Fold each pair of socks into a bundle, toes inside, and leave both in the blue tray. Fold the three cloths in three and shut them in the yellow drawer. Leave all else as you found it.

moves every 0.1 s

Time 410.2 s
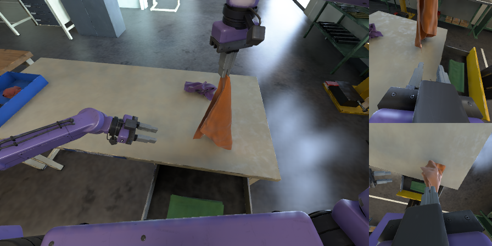C554 R528560338501600500595499530002e578507272 L472618321588548504503503400036e369571258 E497554

R473474461499520501500e498492484 L509489503498500486500
R476477463499518500500e502496490 L509490503498500487500
R480482469499515500500e504499495 L509492502498499489500
R484486476500512500500e504501498 L507493502499499492500
R490492485500508500500e503501500 L504496501499499495500
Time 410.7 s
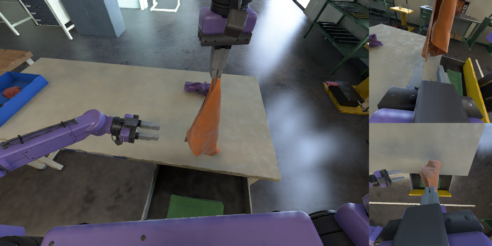C554 R518552325500600500600500507002e578505267 L475614322594533503503500400036e370574259 E497554

R495495492
hold
hold
hold
R500500500
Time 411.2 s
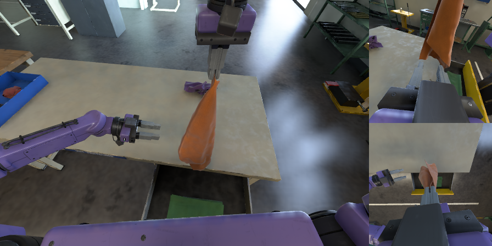C554 R517550323500600500600500503002e579505267 L476614322595531503504500400036e370574259 E497554

hold
hold
hold
hold
hold
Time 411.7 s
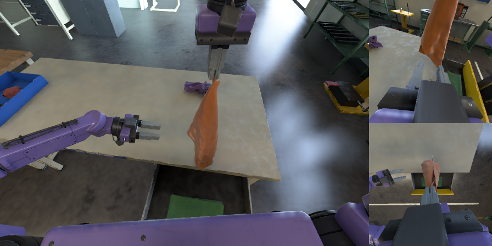C554 R517550323500600500600500504002e579505267 L476614322595531503504500400036e370574259 E497554

hold
hold
hold
hold
hold
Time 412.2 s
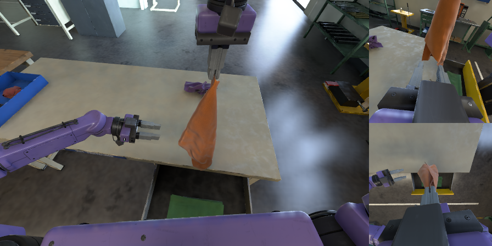C554 R517550323500600500600500504002e579505267 L476614322595531503504500400036e370574259 E497554

hold
hold
hold
hold
hold
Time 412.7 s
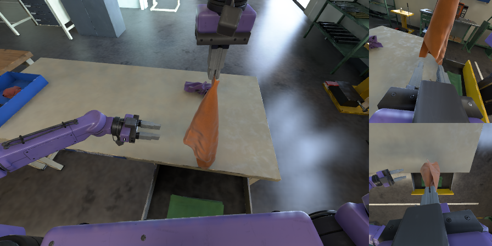C554 R517550323500600500600500504002e579505267 L476614322595531503504500400036e370574259 E497554

hold
hold
hold
hold
hold
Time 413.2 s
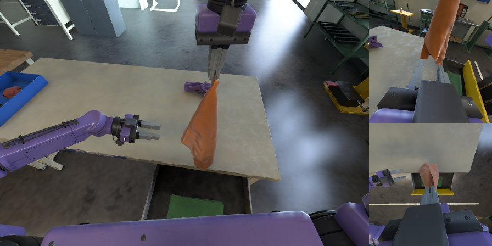C554 R517550323500600500600500504002e579505267 L476614322595531503504500400036e370574259 E497554

hold
hold
hold
hold
hold
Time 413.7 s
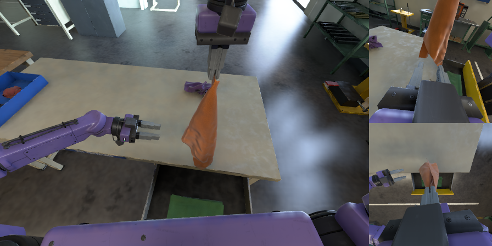C554 R517550323500600500600500504002e579505267 L476614322595531503504500400036e370574259 E497554

hold
hold
hold
hold
hold
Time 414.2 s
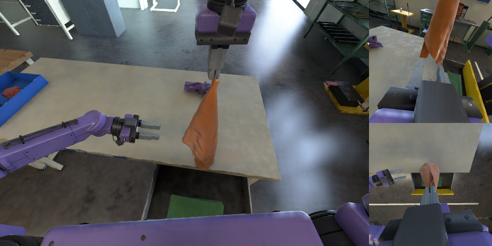C554 R517550323500600500600500504002e579505267 L476614322595531503504500400036e370574259 E497554

hold
hold
hold
hold
hold
B500500498
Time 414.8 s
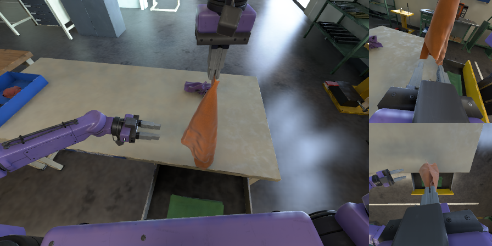C554 R517550323500600500600500504002e579505267 L476614322595531503504500400036e370574259 E497554

B500500488
B500500470
R502500500 L502499500 B500500452
L503499500500501500500 B500500444
B500500446
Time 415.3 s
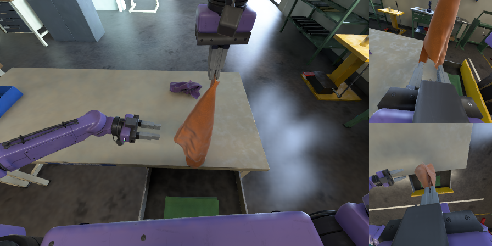C554 R517550323500600500600500504002e578505268 L476613322595531503503500400036e369574257 E497554

L501500500 B500500459
B500500478
B493500495
R496499499 L497500500 B479500501
R498499497 B462500501
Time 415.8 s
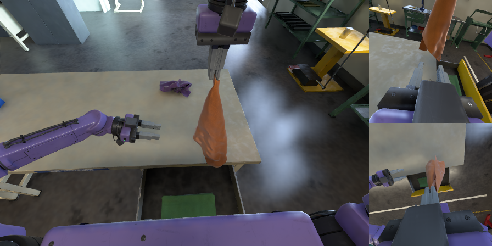C555 R517551323500600499600500504002e579505267 L476614321595531502503499400036e371574259 E497554

B451500500
B447500501
B451500501
B461500500
B478500500
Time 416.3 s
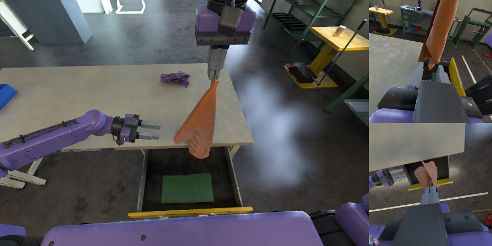C554 R517550323500600501600500504002e579505269 L476613323595531503503500400036e370575262 E497554

hold
hold
hold
hold
hold
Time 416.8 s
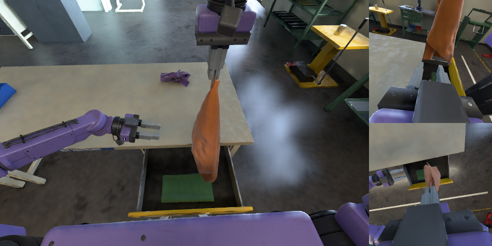C554 R517551323500600500600500504002e579505267 L476613322595531503503500400036e370574259 E497554

hold
hold
hold
hold
hold
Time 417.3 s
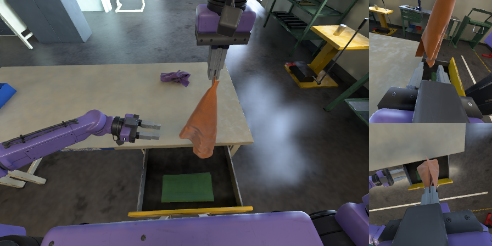C554 R517551323500600500600500504002e579505267 L476613322595531503503500400036e370574259 E497554

hold
hold
hold
hold
hold
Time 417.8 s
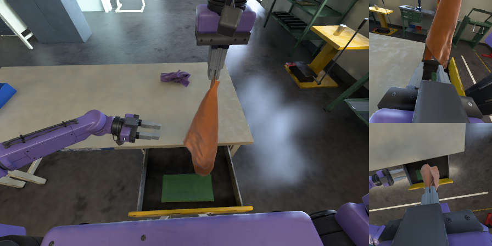C554 R517550323500600500600500504002e579505267 L476613322595531503503500400036e370575260 E497554

hold
hold
hold
hold
hold
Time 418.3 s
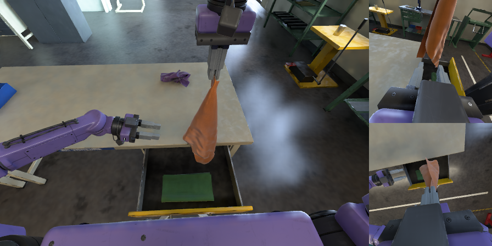C554 R517550323500600500600500504002e579505267 L476613322595531503503500400036e370575260 E497554

hold
hold
hold
hold
hold
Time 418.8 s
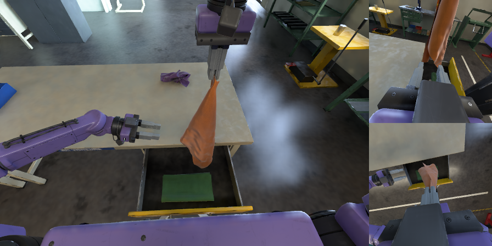C554 R517550323500600500600500504002e579505267 L476613322595531503503500400036e370575260 E497554

hold
hold
hold
hold
hold
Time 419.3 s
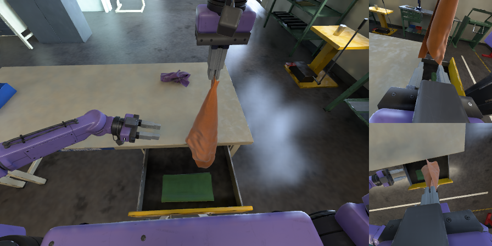C554 R517550323500600500600500504002e579505267 L476613322595531503503500400036e370575260 E497554

hold
hold
hold
hold
hold
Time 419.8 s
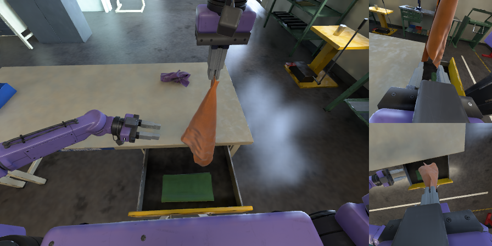C554 R517550323500600500600500504002e579505267 L476613322595531503503500400036e370575260 E497554

hold
hold
hold
hold
hold
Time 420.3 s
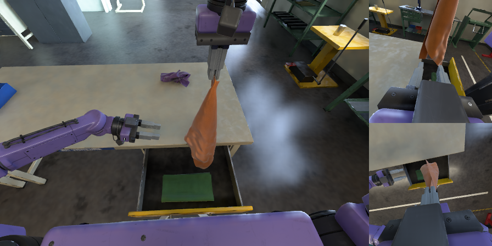C554 R517550323500600500600500504002e579505267 L476613322595531503503500400036e370575260 E497554

hold
hold
hold
hold
hold
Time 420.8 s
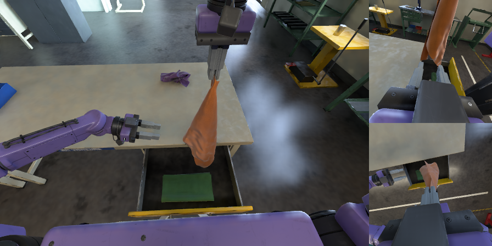C554 R517550323500600500600500504002e579505267 L476613322595531503503500400036e370575260 E497554

hold
hold
hold
R500500500500496500500e504504506 L501500499
R500500500500492500500e508508511 L501501498
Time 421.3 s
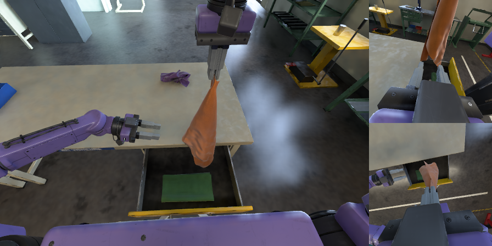C554 R517550323500600500600500505002e579505267 L476613322595531503503500400036e370575260 E497554

R500500500500485500500 L502501497500500499500
R501500500500480500500 L503502496
R500500500500476500500 L504502496500500498500
R500499500500475500500e508509512 L504502495500500498500
R500499500500474500500 L504502495500500498500
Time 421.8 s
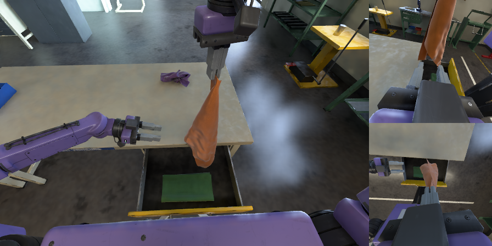C554 R517550323500600500596500529002e582508272 L477614321596529503503500400036e370575259 E497554

R500500501500474500500 L504501495500500498500
R500500501500473500500 L504501495
R500500500500473500500 L504502495500500498500
R500500500500473500500 L504502495
R500500500500474500500 L504502495500500498500
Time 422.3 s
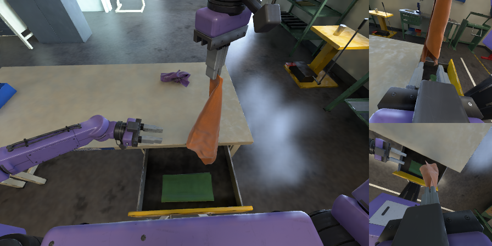C554 R517550323500600500580500560002e584511276 L478615319596527503503500400036e370576259 E497554

R500500500500474500500e505510512 L504502495500500498500
R500500501500474500500 L504502495
R500500500500474500500 L504502495500500498500
R500500501500473500500 L504502495
R500500500500473500500 L503502494500499498500
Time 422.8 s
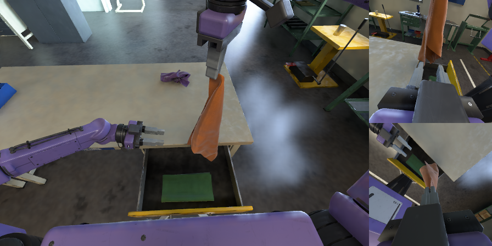C554 R517550323500600500555500584002e586515280 L480615317597525503503499400036e370577259 E497554

R500499500500473500500 L503502495
R500499500500474500500 L504502495500500498500
R500500500500474500500 L504502495501500498500
R500500501500474500500 L504502495
R500501501500474500500 L504502495500500498500
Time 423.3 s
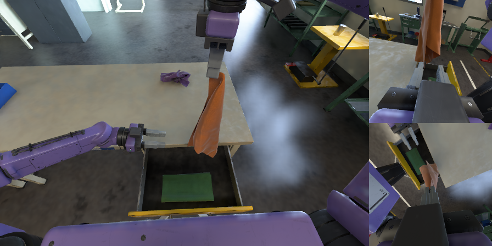C554 R517550324500600500519500598002e587518283 L481616315597522503503500400036e370578258 E497554

R500500501500474500500 L504501495
R500500500500473500500 L504501494500500498500
R500500500500473500500 L504502494
R500500500500473500500 L504502494500500498500
R500500500500474500500e501510510 L504502495500500498500
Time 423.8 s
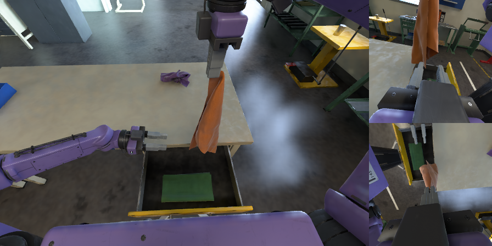C554 R517550324500600500487500599002e587520286 L483617313598520503504500400036e370579258 E497554

R500500501500474500500 L504502495
R500500501500476500500 L504502495500500498500
R501500501500477500500
R500499500500481500500 L503501496
R500500500500485500500 L502500497500500499500
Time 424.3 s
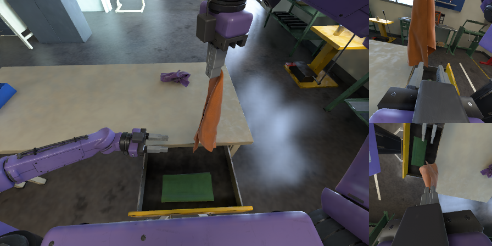C554 R517550324500600500457500590002e588524289 L484618311598518503504500400036e370580258 E497554

R500499500500491500500
R500500500
hold
hold
hold
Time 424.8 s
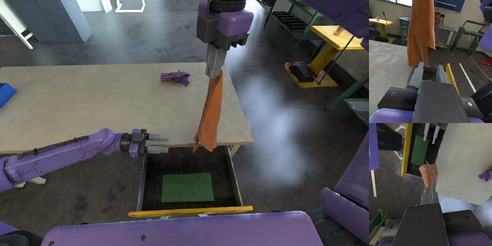C554 R517550324500600500450500587002e588524289 L484618311598517503504500400036e370580258 E497554

hold
hold
hold
hold
hold
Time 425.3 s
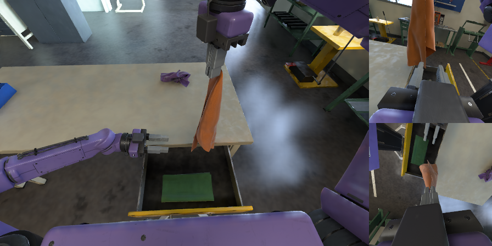C554 R517550324500600500450500587002e588524289 L484618311598517503504500400036e370580258 E497554

hold
hold
hold
hold
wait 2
R500500500500499500500
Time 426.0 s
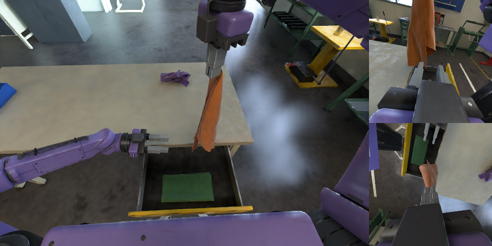C554 R517550324500600500450500587002e588524289 L484618311598517503504500400036e370580258 E497554

hold
hold
hold
hold
hold
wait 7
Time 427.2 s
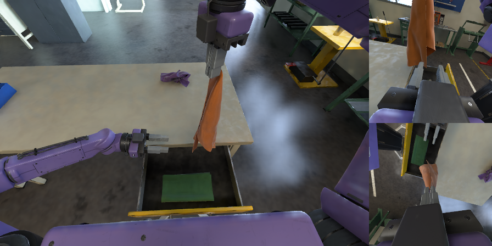C554 R517550324500600500449500586002e588524290 L484618311598517503504500400036e370580258 E497554

hold
hold
hold
hold
hold
hold
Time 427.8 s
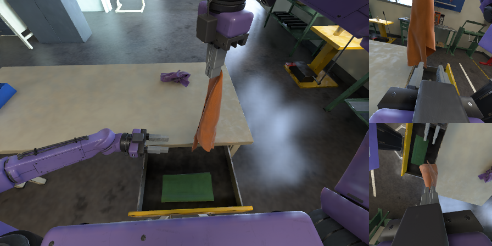C554 R517550324500600500449500586002e588524290 L484618311598517503504500400036e370580258 E497554

R500500500500503500500 L500502501492498500500
R500500500500505500500 L500505501483497499500
R500500500500510500500 L500508503469494499500
R500500500500513500500e500497498 L499511504459493498500
R500499500500515500500 L499512505451491498500
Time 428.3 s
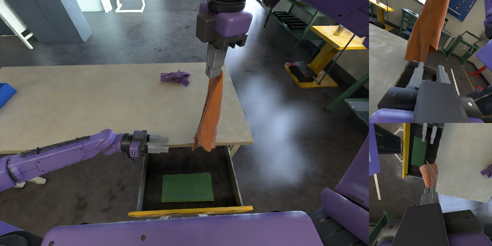C554 R517550324500600500458500591002e588524289 L484620312598517504509469405036e370580259 E497554

R500499499500516500500 L499513505447491498500
R500499500500516500500 L500513506446490498500
R501500499500516500500 L500513506446490498500
R500500500500517500500 L500513506446490498500
R500500500500517500500 L500512506446490498500
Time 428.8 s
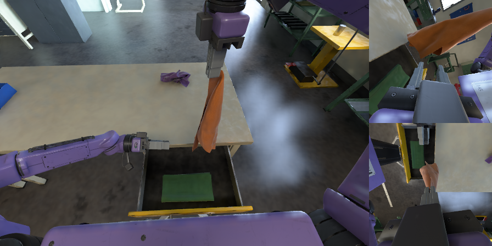C554 R517550324500600500479500598002e588522287 L484625314598517504517415451036e372578263 E497554

R500500500500517500500 L500512507446490498500
R500500500500517500500e499496496 L500512507446490498500e506498512
R500500500500516500500 L500512507446490498500
R500500500500516500500 L501512507445490498500
R500500500500517500500 L501512507445490498500
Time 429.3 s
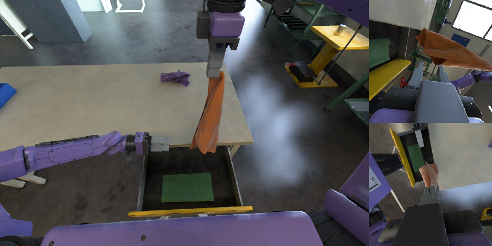C554 R517551324500600500501500600002e587520285 L484630317598518504516404522036e374577268 E497554

R500499500500517500500 L501512507446489499500
R500499499500517500500 L501512507446489499500
R500500499500517500500 L502511508446489499500
R500499499500517500500 L502511508446489499500
R501500500500516499500 L502510509446490499500
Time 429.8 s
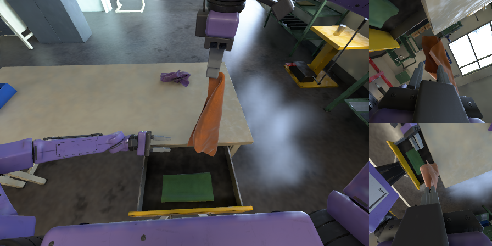C554 R517550324500600500523500597002e587517283 L485634320598519505508442581036e378574274 E497554

R501500500500515500500e498496496 L502510508449490499500
R501500500500514500500 L502508508453491499500
R500500500500512500500 L502507506461492499500
R500499500500510500500 L502505505470494499500
L501504503481496500500
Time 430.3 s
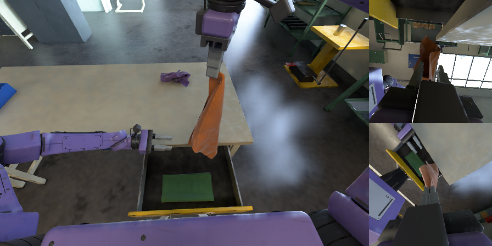C554 R517550324500600500539500592002e586516281 L485637322598520504497494600036e382571280 E497554

hold
L500501500496499500500
hold
hold
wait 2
L506500501
